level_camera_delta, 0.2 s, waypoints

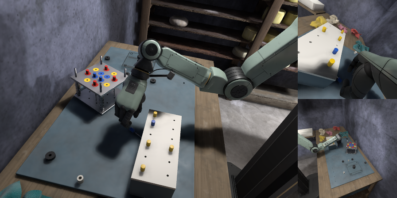R 2 546 495, 0 100 0, -45 0 -89, 14, tips 22 32 129, 23 79 131, 8 52 90, -14 49 79. Base. Camera 1493, 8 66 75, 99 -12 0

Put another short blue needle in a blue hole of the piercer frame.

R500499500500500500498t500501500i500497499m500500499r500500500 B500500500
